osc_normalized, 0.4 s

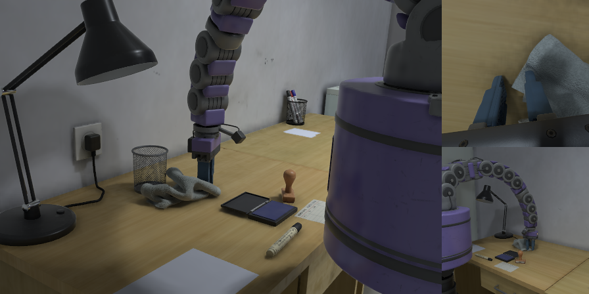R 573 -155 771, -1 0 -100, -36 93 0, 27. Camera -96 731 1172, 56 -79 -27, -81 -59 4

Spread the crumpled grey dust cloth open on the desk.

[0.000, -0.004, -0.013, 0.002, 0.009, 0.001, 1.00]
